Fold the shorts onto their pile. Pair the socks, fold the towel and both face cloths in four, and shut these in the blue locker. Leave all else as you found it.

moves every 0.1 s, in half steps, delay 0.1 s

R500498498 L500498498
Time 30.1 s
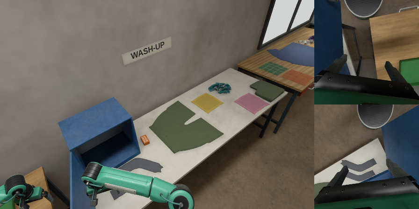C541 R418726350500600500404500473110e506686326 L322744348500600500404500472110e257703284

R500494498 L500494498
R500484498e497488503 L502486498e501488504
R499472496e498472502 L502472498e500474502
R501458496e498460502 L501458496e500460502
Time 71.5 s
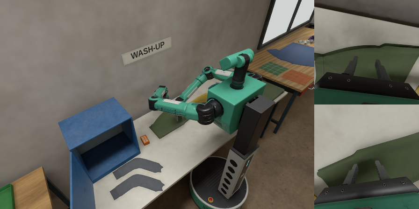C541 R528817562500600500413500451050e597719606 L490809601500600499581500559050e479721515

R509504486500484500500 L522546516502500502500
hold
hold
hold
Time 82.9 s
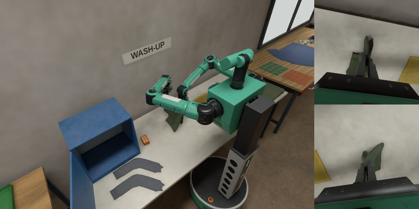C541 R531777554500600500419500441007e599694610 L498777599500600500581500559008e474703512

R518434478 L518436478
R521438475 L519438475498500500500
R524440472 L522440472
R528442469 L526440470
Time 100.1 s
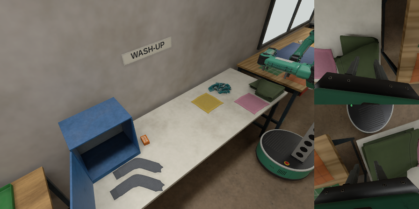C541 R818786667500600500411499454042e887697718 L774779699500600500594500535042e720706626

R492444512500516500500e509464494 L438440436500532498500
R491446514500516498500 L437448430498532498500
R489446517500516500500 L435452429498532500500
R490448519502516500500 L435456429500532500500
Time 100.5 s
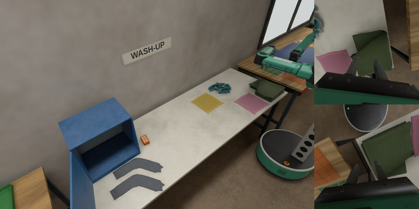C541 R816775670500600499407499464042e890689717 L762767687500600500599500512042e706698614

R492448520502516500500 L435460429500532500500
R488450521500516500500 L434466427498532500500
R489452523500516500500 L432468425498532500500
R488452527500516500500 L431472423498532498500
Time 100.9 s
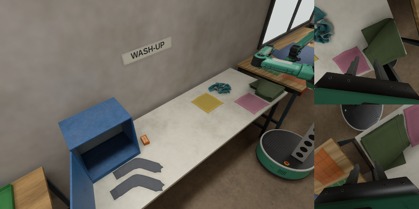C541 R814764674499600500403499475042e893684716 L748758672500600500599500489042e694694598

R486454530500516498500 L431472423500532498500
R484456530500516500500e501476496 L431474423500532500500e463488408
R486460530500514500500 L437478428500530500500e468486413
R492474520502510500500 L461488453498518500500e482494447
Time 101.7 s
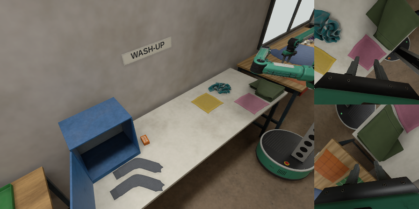C541 R810752683500600500400500491042e896678714 L729751651500600500591500458042e682690572

hold
hold
R499498496 L499498496
R497500497 L497500497
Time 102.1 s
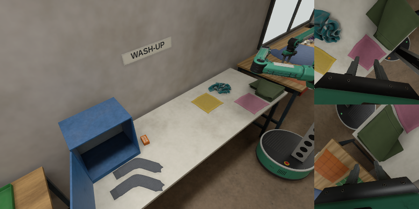C541 R810752683500600499400500491042e896678714 L729751651500600499591500458042e682690572

hold
hold
hold
hold
B500502500
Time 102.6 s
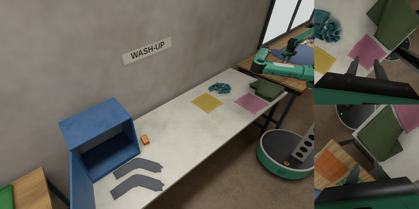C541 R810752683500600499400500491042e895678714 L728752651500600499591500458042e682691571

B500505500
R500498498 B499508500
L499498496 B499512500
B499516500
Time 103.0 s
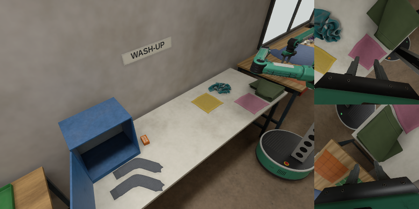C541 R809752682500600499400500491042e894678713 L727752650500600499591500458042e680691570

B498520500
B498523500
B498527500
B498531500
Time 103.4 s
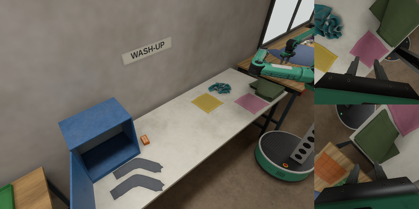C541 R803752677500600499400500491042e888678708 L721752644500600499591500458042e675690565

B497534499
B497537499
B496540500
B496544500
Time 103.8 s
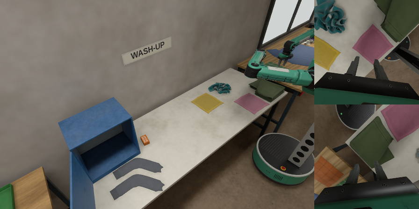C541 R792752668500600499400500491042e878678699 L711752636500600499591500458042e664690556

B496547500
B496550500
B496553500
B496556500
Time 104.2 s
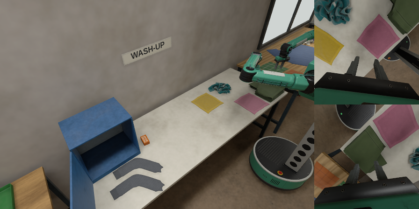C541 R778752656500600499400500491042e863678686 L697752623500600499591500458042e650690544

B495559500
B495561500
B495563499
B495565499
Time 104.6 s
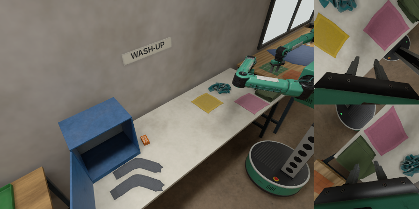C541 R760752640500600499400500491042e845678670 L678752607500600499591500458042e631690528

B494568500
B494570500
B494571500
B494573499
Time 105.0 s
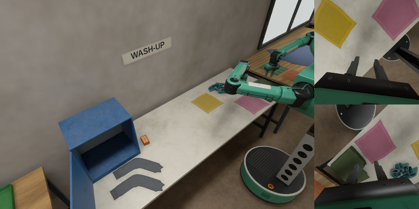C541 R739752621500600499400500491042e824678652 L657752589500600499591500458042e610690510

B494575500
B494576500
B494577500
B493577499
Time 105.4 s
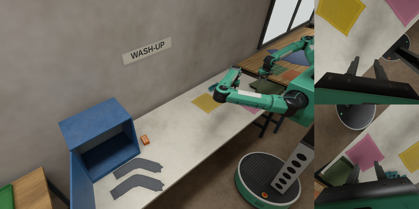C541 R716752601500600499400500491042e801678632 L634752569500600499591500458042e587690489

B493578499
B493579500
B494580500
B494580500
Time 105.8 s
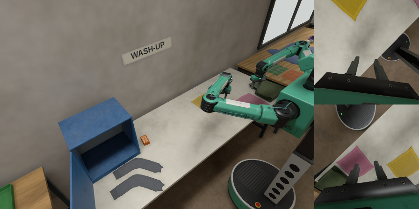C541 R691752580500600499400500491042e777678610 L610752547500600499591500458042e562690468

B494580499
B493580499
B493580499
B493580500
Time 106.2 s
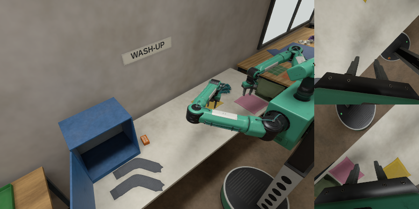C541 R666752558500600499400500492042e752678588 L584752526500600499590500457042e537691447

B494579500
B494577500
B494576500
B493576500
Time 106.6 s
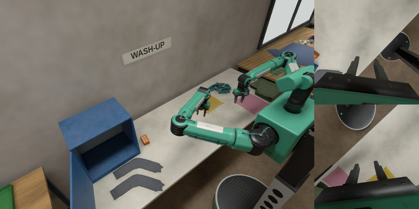C541 R641752536500600500400500492042e727678567 L559752504500600499590500457042e512690426

B494575499
B494573499
B494571500
B494570500
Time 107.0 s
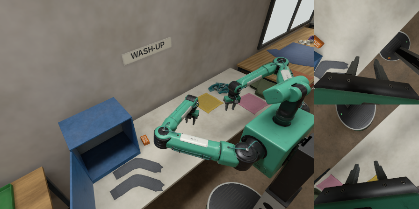C541 R618752516500600500400500492042e703678546 L536752484500600499590500457042e489690406

B495568500
B495565499
B495563500
B495561500
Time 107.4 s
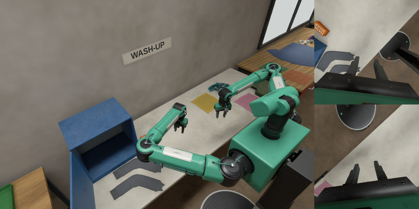C541 R596752498500600500400500492042e682678528 L514752466500600499590500457042e467690387

B495558500
B495555499
B495553499
B496550500
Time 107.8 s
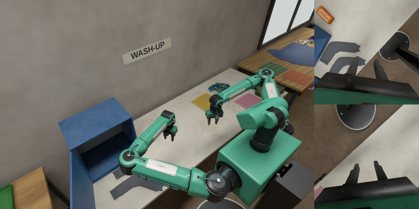C541 R578752482500600500400500492042e663678512 L496752450500600499590500457042e449691371

B496547500
B497543500
B497540500
B497537500
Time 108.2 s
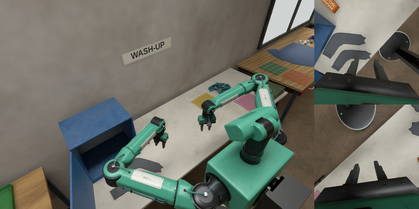C541 R562752469500600500400500492042e649678499 L481752437500600499590500457042e434691359

B497534500
B497530500
B498526500
B498523500
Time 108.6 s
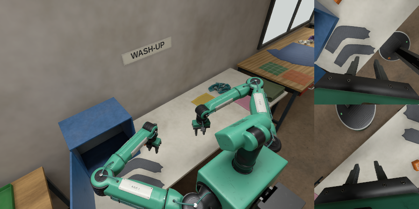C541 R552752459500600500400500492042e638678490 L470752428500600499590500457042e423690349

B499520500
B499516500
B499512499
B499508500
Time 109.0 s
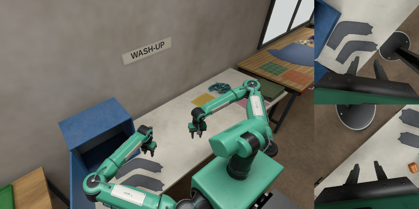C541 R545752454500600500400500492042e631678484 L463752422500600499590500457042e416691344

B499504500
hold
hold
hold
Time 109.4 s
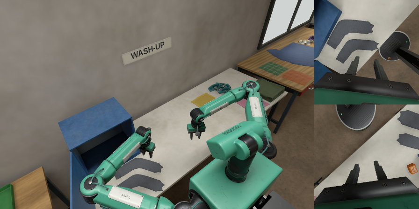C541 R544752452500600500400500492042e630678483 L462752421500600499590500457042e415690342

hold
hold
R465516498500504500500 L473524498500488500500
R430536499500508500500 L447550500500476500500
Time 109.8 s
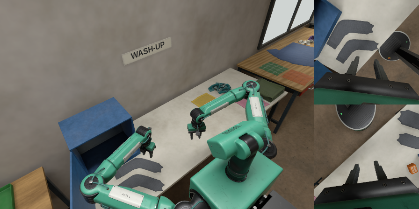C541 R544752453500600499400500492042e630678483 L462752421500600499590500457042e415690342

R407548498500512500500 L428566500500470500500
R407548498500512500500 L427566502502470500500
R413546495500512500500e402520504 L431564501502470500500
R419548496502510502500e403522497 L433560503500470502500
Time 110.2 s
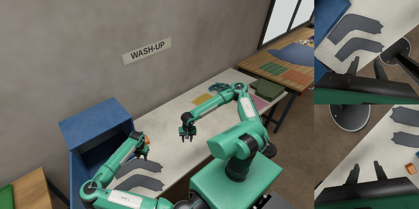C541 R527761453500600499400500499042e611682485 L449764422500600499597499475042e413697338

R419550494502510502500 L433560505500472502500
R419552494500512502500 L434560507500472502500
R419554494500512502500 L432560507502470500500
R421556493500510502500 L432560509502470500500
